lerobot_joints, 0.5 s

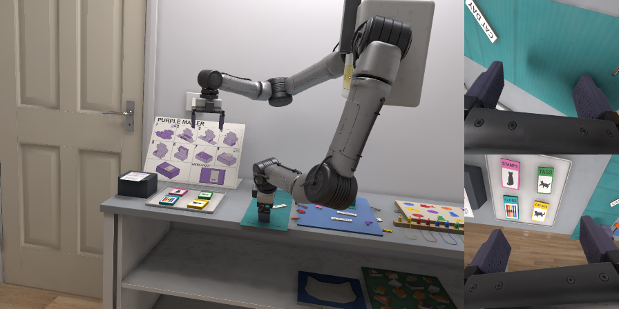R joints 55 37 -58 91 63 -99 115, 560 -234 1045, 0 0 -100, -95 -32 0, 94. L joints 12 13 -60 94 34 -64 52, 300 -71 800, -2 -50 -87, 4 87 -50, 93. Torso joints 571. Base. Camera 232 1318 1250, 14 -97 -19, -99 -16 7
{"right_j1.pos": 55.0, "right_j2.pos": 37.1, "right_j3.pos": -57.8, "right_j4.pos": 91.1, "right_j5.pos": 62.6, "right_j6.pos": -98.7, "right_j7.pos": 115.2, "right_grip.pos": 100, "left_j1.pos": 11.6, "left_j2.pos": 12.5, "left_j3.pos": -60.1, "left_j4.pos": 93.6, "left_j5.pos": 34.1, "left_j6.pos": -64.2, "left_j7.pos": 52.3, "left_grip.pos": 99, "t1.pos": 571.2, "forward.pos": 0.0, "left.pos": 0.0, "turn_left.pos": 0.0}

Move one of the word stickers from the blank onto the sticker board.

{"right_j1.pos": 55.0, "right_j2.pos": 37.1, "right_j3.pos": -57.8, "right_j4.pos": 91.2, "right_j5.pos": 62.6, "right_j6.pos": -98.7, "right_j7.pos": 115.3, "right_grip.pos": 100, "left_j1.pos": 11.2, "left_j2.pos": 14.0, "left_j3.pos": -59.7, "left_j4.pos": 94.4, "left_j5.pos": 34.9, "left_j6.pos": -63.9, "left_j7.pos": 51.6, "left_grip.pos": 100, "t1.pos": 571.0, "forward.pos": 0.1, "left.pos": -0.1, "turn_left.pos": 0.0}
